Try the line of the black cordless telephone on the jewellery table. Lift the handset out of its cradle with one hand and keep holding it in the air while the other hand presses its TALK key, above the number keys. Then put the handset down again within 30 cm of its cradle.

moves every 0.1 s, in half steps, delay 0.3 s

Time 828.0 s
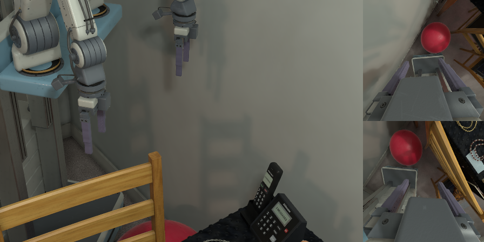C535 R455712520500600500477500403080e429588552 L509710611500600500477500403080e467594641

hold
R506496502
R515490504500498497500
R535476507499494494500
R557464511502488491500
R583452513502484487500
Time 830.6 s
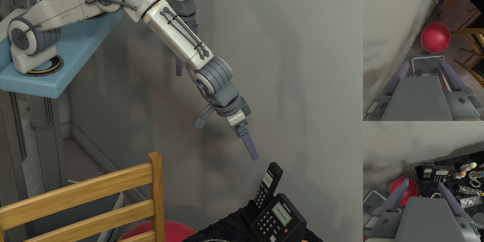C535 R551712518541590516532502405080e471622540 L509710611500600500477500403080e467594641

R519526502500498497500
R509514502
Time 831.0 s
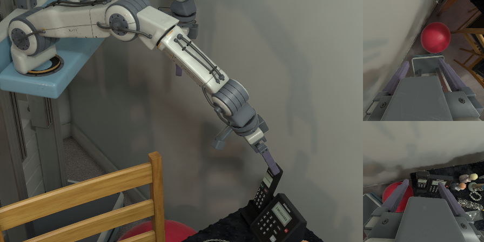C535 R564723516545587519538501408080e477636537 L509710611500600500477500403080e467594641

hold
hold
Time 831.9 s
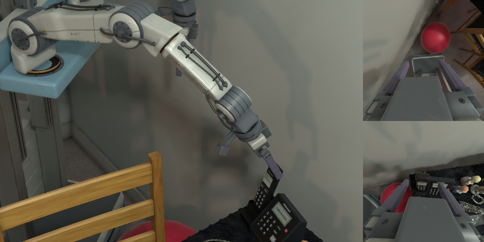C535 R566727517546587519539500408080e479640537 L509710611500600500477500403080e467594641

R522544511
R516530509
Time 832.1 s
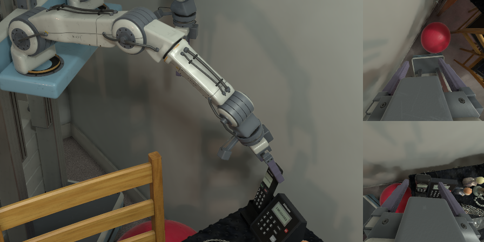C535 R568732519546587519539500408080e480643538 L509710611500600500477500403080e467594641

R509516504
R504508501
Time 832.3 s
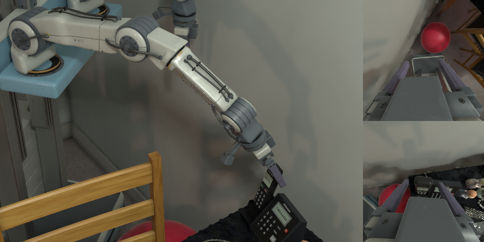C535 R571736520546587519539500408080e482649538 L509710611500600500477500403080e467594641

hold
hold
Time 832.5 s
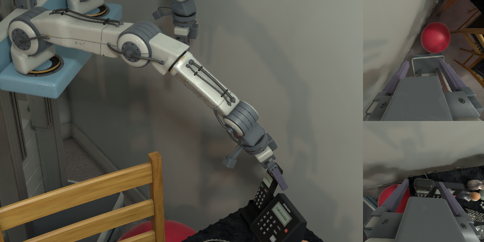C535 R572739521546587519539500408080e483653539 L509710611500600500477500403080e467594641

R500500500500500500460
R500500500500500500460
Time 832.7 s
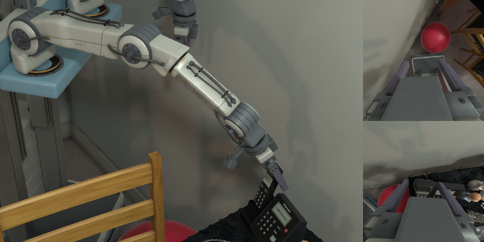C535 R572739521546587519539500408080e483654539 L509710611500600500477500403080e467594641

R500500500500500500460
R500500500500500500460
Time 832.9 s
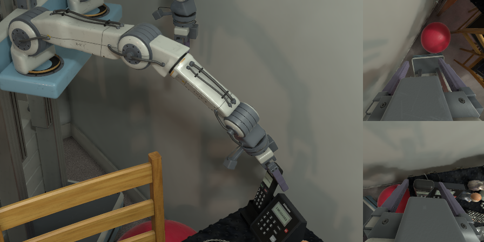C535 R572740521546587519539500408080e483654539 L509710611500600500477500403080e467594641

R500500500500500500490
R500500500500500500490
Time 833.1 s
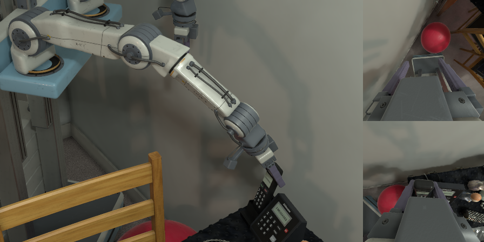C535 R572740521546587519539500408045e483654539 L509710611500600500477500403080e467594641

R500500500500500500490
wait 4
R502496501 L502496497501504498500
R502490501 L503490492501508496460
R505476504 L506480485500516493460
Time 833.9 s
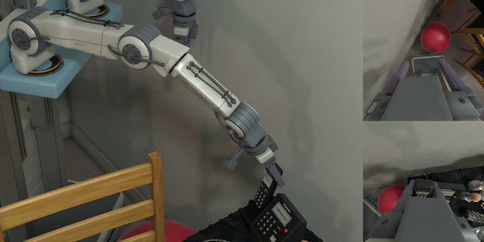C535 R572740521546587519539500408046e483654539 L509710611500600500477500403080e467594641

R508460503 L511470478501524488460
R509446504 L516460469501530486460
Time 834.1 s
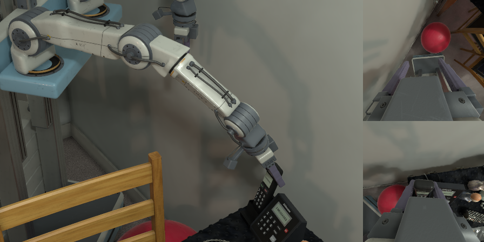C535 R572739521546587519539500408046e483654539 L509710611501600500476500403080e467594641

R505434504 L521454463502536481468
R497428508502502504500 L520450460500540480500
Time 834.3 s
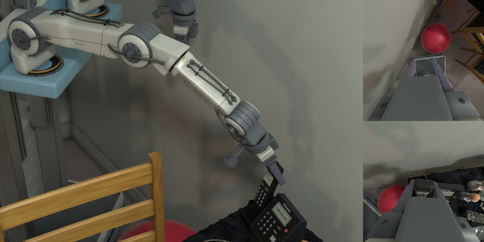C535 R573737521546587519539500408046e483653539 L510708610503600500471501404032e466594641

R486428512504506508500 L520448460503542480500
R475432524508512516500 L521448458503540480500
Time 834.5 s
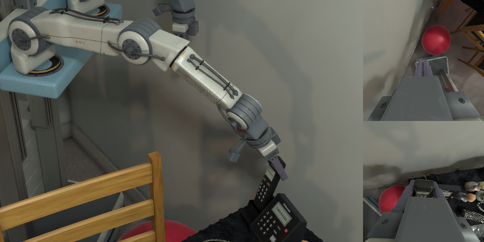C535 R574733521546587519539500408046e483651539 L511705607508600500462503407000e464593641

R466436535512520521500 L521448458503540480500
R462442544514524528500 L521448458500540480500
